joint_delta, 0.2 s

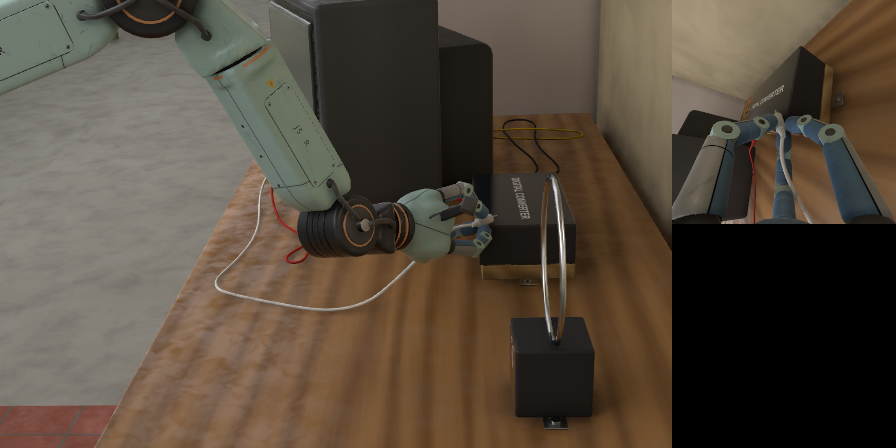R joints -10 55 91 -42 -53 -164, 667 260 83, 69 67 -27, -20 -19 -96, 10, tips 0 -17 146, 9 5 146, -10 6 145. Torso joints 252. Base. Camera 589 -998 569, -8 93 -35, 100 7 -6

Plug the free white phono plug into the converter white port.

R500498499499501502490t500504498i495497497m505497497 B500500500
